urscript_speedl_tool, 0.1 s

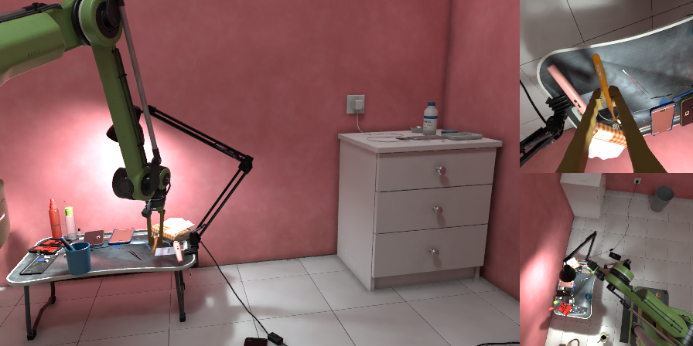R -373 549 1348, -12 96 23, -99 -11 -8, 9. Camera 859, 0 23 97, 100 2 0

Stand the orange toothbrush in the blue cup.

speedl(in_tool([0.026, 0.198, -0.018, -0.64, 0.25, 1.14]), a=5)
rq_move(254)
